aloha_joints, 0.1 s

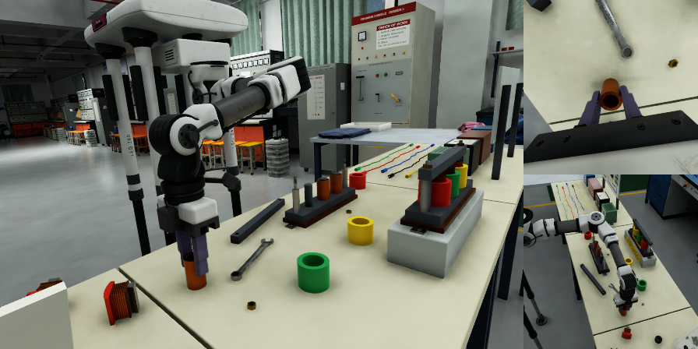R joints -1 96 105 89 84 75 2, 654 -374 42, 0 0 -100, 100 2 0, 34. Torso joints 628. Base. Camera 1083 -609 312, -70 67 -25, 71 70 -7
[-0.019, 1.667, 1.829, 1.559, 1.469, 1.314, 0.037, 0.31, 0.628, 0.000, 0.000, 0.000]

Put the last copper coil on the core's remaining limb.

[-0.024, 1.672, 1.825, 1.565, 1.465, 1.318, 0.037, 0.00, 0.628, 0.000, 0.000, 0.000]
